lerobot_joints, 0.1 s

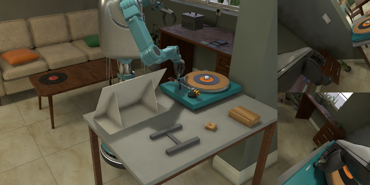R joints 26 44 -64 110 29 -46 19, 357 -120 107, 0 0 -100, 70 71 0, 10, tips 15 34 124, 22 58 125, 4 59 125. L joints -29 53 35 129 65 -60 0, 363 402 321, 17 -4 -98, -95 25 -17, 48, tips 15 -15 124, 21 -79 125, 4 -78 125. Torso joints 457. Base. Camera 14 -1855 904, 4 88 -47, 100 -5 -1
{"right_j1.pos": 25.6, "right_j2.pos": 43.7, "right_j3.pos": -64.3, "right_j4.pos": 109.8, "right_j5.pos": 28.6, "right_j6.pos": -45.6, "right_j7.pos": 18.7, "right_grip.pos": 10, "right_thumb_x.pos": 15.5, "right_thumb_y.pos": 33.7, "right_thumb_z.pos": 124.0, "right_index_x.pos": 21.6, "right_index_y.pos": 58.1, "right_index_z.pos": 125.4, "right_middle_x.pos": 4.3, "right_middle_y.pos": 58.8, "right_middle_z.pos": 125.1, "left_j1.pos": -29.1, "left_j2.pos": 53.4, "left_j3.pos": 35.4, "left_j4.pos": 129.0, "left_j5.pos": 64.5, "left_j6.pos": -60.5, "left_j7.pos": -0.3, "left_grip.pos": 50, "left_thumb_x.pos": 14.7, "left_thumb_y.pos": -15.0, "left_thumb_z.pos": 124.1, "left_index_x.pos": 20.8, "left_index_y.pos": -78.7, "left_index_z.pos": 125.3, "left_middle_x.pos": 3.9, "left_middle_y.pos": -78.2, "left_middle_z.pos": 125.1, "t1.pos": 456.8, "forward.pos": 0.0, "left.pos": 0.0, "turn_left.pos": 0.0}

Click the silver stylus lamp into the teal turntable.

{"right_j1.pos": 25.9, "right_j2.pos": 43.8, "right_j3.pos": -64.3, "right_j4.pos": 110.1, "right_j5.pos": 28.9, "right_j6.pos": -45.9, "right_j7.pos": 18.7, "right_grip.pos": 0, "right_thumb_x.pos": 15.6, "right_thumb_y.pos": 41.3, "right_thumb_z.pos": 122.0, "right_index_x.pos": 20.5, "right_index_y.pos": 52.3, "right_index_z.pos": 123.0, "right_middle_x.pos": 4.5, "right_middle_y.pos": 56.5, "right_middle_z.pos": 123.8, "left_j1.pos": -29.2, "left_j2.pos": 53.4, "left_j3.pos": 35.4, "left_j4.pos": 129.0, "left_j5.pos": 64.5, "left_j6.pos": -60.5, "left_j7.pos": -0.3, "left_grip.pos": 50, "left_thumb_x.pos": 14.7, "left_thumb_y.pos": -14.8, "left_thumb_z.pos": 124.1, "left_index_x.pos": 20.8, "left_index_y.pos": -79.4, "left_index_z.pos": 125.3, "left_middle_x.pos": 3.9, "left_middle_y.pos": -78.7, "left_middle_z.pos": 125.1, "t1.pos": 456.9, "forward.pos": 0.0, "left.pos": 0.0, "turn_left.pos": 0.0}
